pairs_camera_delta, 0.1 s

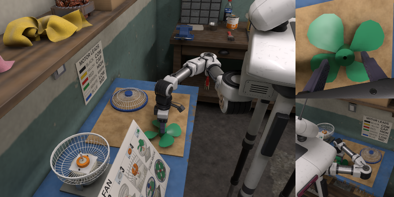R 78 135 1126, 3 81 59, -17 58 -79, 63. Base. Camera 850, -3 -80 -59

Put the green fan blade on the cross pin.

position x=-3 y=+10 z=+9 grip=-9
